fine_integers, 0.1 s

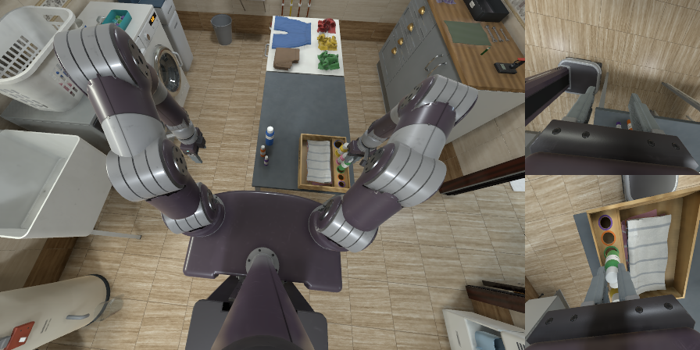R 395 -367 980, -1 0 -100, 0 100 0, 21. L 326 302 1052, 0 0 -100, 100 -1 0, 60. Base. Camera -2 5 1712, 36 3 -93, 9 -100 0
39466,-36702,98031,-11,-31314,-19,2098,32556,30156,105179,-22280,-22114,-58,6047,0,0,0

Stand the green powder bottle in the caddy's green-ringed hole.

39356,-37088,97558,-22,-31324,31,1825,32548,30152,105181,-22285,-22116,-55,6047,-1,17,1
